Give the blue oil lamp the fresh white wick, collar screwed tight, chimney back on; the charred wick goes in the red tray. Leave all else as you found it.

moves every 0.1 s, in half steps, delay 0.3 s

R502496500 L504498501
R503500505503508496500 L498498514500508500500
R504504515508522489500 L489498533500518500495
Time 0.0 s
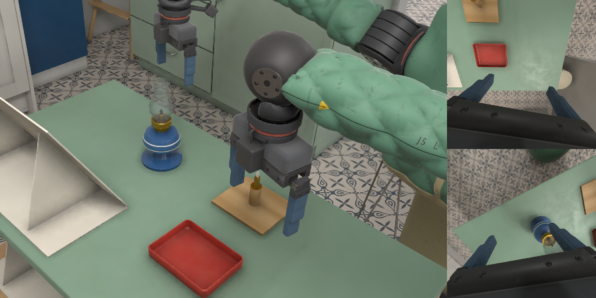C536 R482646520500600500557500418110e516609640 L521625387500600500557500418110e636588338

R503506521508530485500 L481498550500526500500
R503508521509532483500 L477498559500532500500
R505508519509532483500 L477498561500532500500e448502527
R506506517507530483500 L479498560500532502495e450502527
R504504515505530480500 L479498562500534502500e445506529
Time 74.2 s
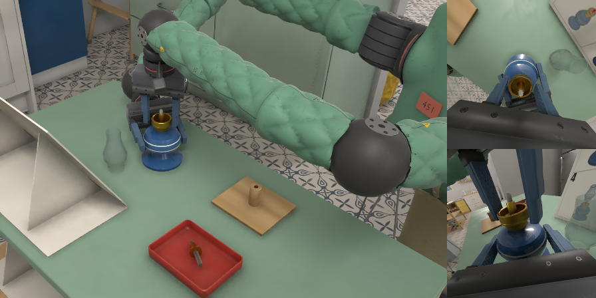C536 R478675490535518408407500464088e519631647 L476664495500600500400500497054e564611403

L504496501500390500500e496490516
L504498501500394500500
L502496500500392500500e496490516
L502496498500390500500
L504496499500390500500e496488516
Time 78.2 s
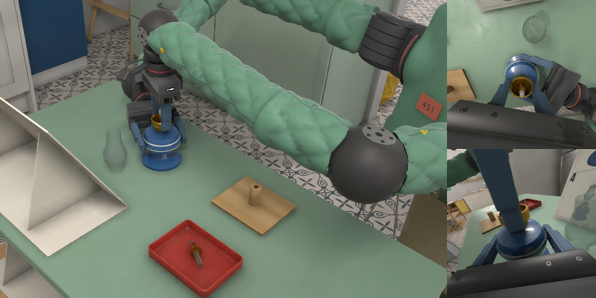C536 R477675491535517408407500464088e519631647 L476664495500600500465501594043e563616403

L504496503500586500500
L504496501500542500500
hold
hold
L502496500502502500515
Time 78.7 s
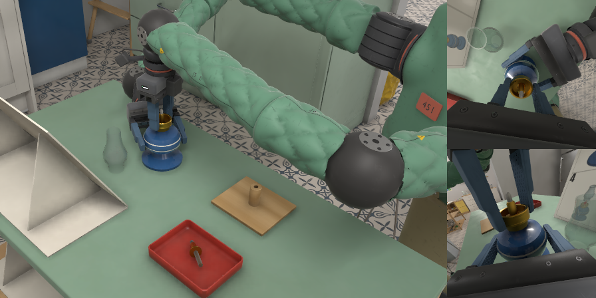C536 R478675491535518408407500465088e519631647 L476664495501600500551500586043e563619403

hold
hold
hold
L504492499500498500500
L504474499500490502500
L500454498500482502503e493478519
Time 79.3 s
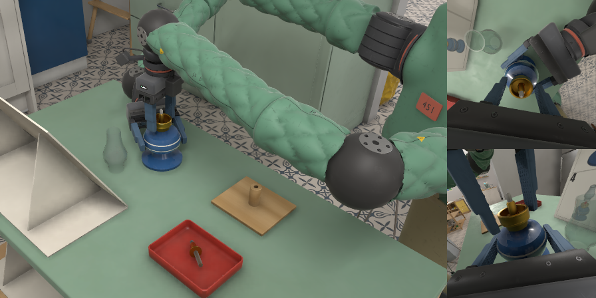C536 R478675491535518408407500464088e519631647 L476664495500600500552500585058e563619403

L487440494500476500500e494468525
L472438486500476500505
L449460474500476500500
L432486468500476500500
L422508465500476500500e477510559
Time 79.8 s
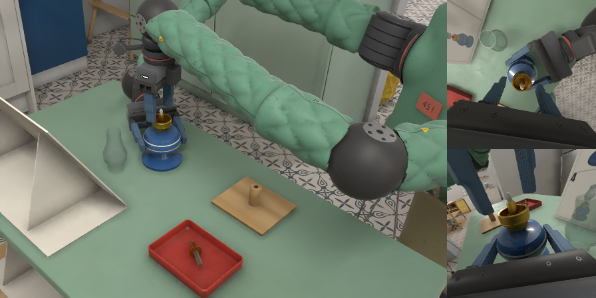C536 R478675490535518408407500464088e518630647 L474656494500600500541500591061e563613404

L426518467500476502500
L447522474500476502500
L468524483500478502503
L485514490500486502500
L497502495
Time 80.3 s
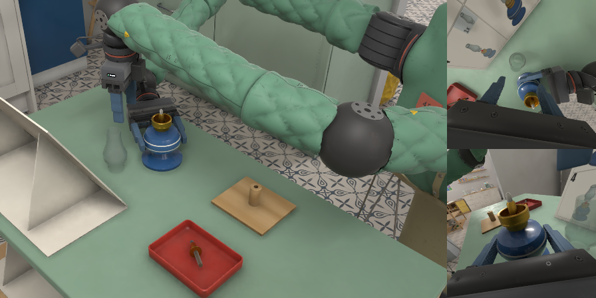C536 R478675490535517408407500464088e518631647 L456653486501600500519500598066e560612414

hold
L504496501
hold
hold
hold
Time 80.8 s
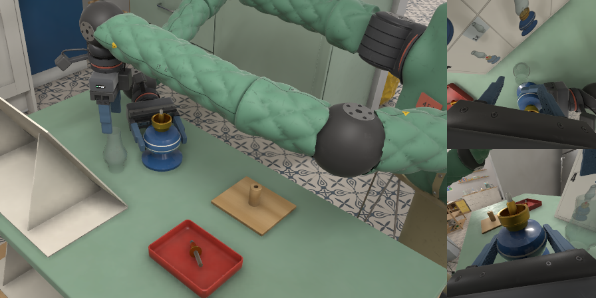C536 R478675490535517408407500464088e519630647 L451657484500600500508500600069e559614417

L504522501500500500488
L504546501500500500486
L502550500e492532515
L502538498
L504518499
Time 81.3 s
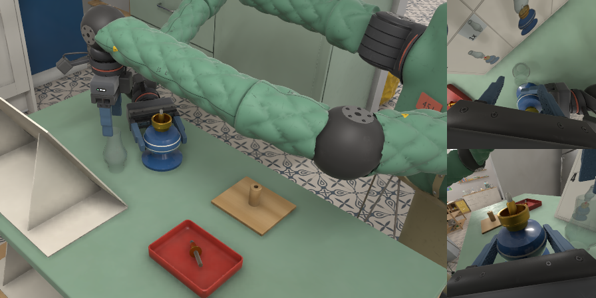C536 R478675490535517408407500464088e518630647 L451661484500600500508500600069e558616416

L504504501
hold
hold
hold
hold
L504496499500500500465
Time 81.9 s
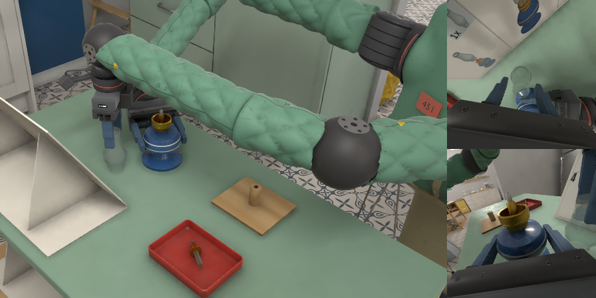C536 R478675490535517408407500464088e518630647 L451668484500600500508500600055e558620415

hold
hold
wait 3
L502484500
L502462500
L504438501
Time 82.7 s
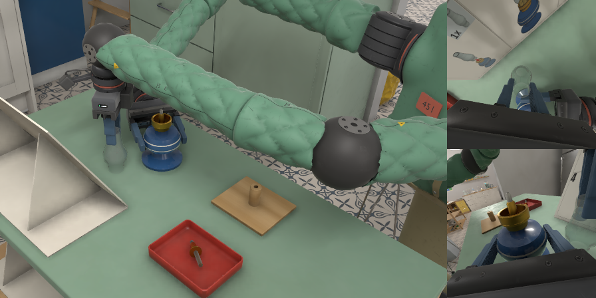C536 R478675490535517408407500464088e518630647 L451668484500600500508500600030e558620415

L506420499498500498500
L514410502499500494500e496460540
L523408509499500492500e496456544
L534406515499500490500e496460542
L546410519500500488500e497464536
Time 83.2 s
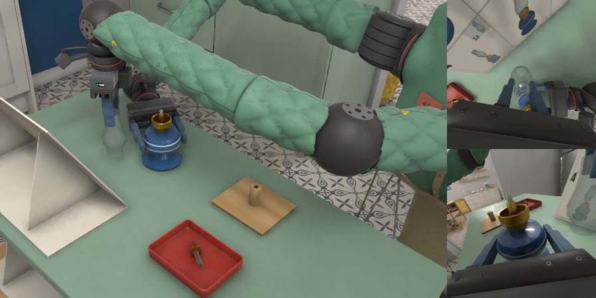C536 R478675490535517408407500464088e519630647 L451654484502600500508500600030e558614417

L555420524498500488500e504454531
L566432530498500488500e509444523
L566462532500500488500e512450516
L559508529500500488500e505482509
L542540518e492518503
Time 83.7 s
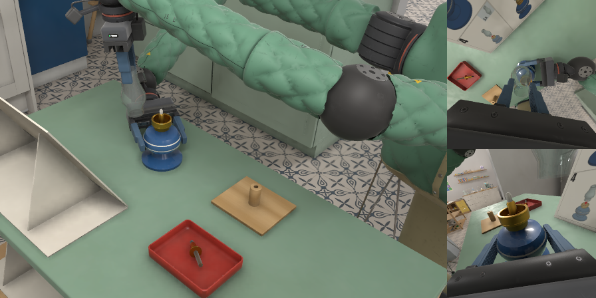C536 R478675490535517408407500464088e518630647 L464629490513599498508501600030e561596421

L519548507501500496500e488534502
L506536501e489530508
hold
hold
hold
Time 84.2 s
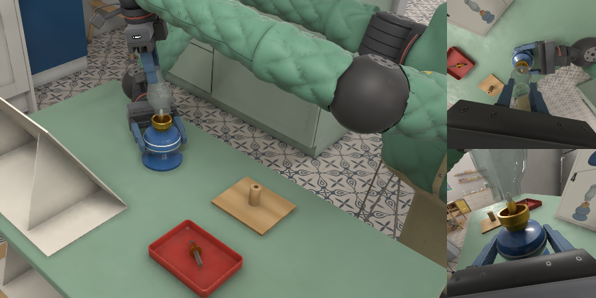C536 R478675490535517408407500464088e518630647 L473636495519598498509500600030e563594418

hold
hold
L504498499
hold
L504496499
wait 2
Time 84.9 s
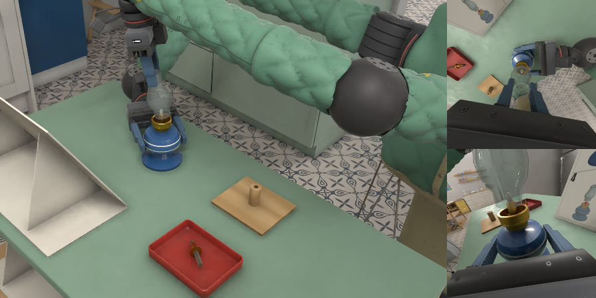C536 R478675490535517408407500464088e518630647 L473638495519598498508500600030e563595418

L504500501
L504504501
L502506498
L500506498
L500506500
L500506502
L506504501501500508500
